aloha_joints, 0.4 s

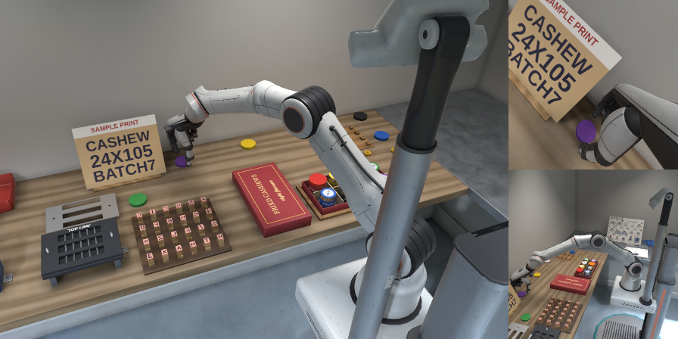R joints -24 47 67 -20 34 7, 803 331 35, 1 -1 -100, 96 27 1, 43, tips 21 22 177, 21 111 178, 9 62 105, -14 57 94, -31 56 84. Torso joints 443. Camera -435 537 914, 74 -29 -61, -35 -93 1
[-0.419, 0.816, 1.172, -0.344, 0.595, 0.126, 0.31, 0.021, 0.022, 0.177, 0.021, 0.111, 0.178, 0.009, 0.062, 0.105, -0.014, 0.057, 0.094, -0.031, 0.056, 0.084, 0.443]

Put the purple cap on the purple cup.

[-0.419, 0.829, 1.186, -0.346, 0.563, 0.147, 0.32, 0.021, 0.022, 0.177, 0.021, 0.111, 0.178, 0.009, 0.062, 0.105, -0.014, 0.057, 0.093, -0.030, 0.056, 0.084, 0.443]
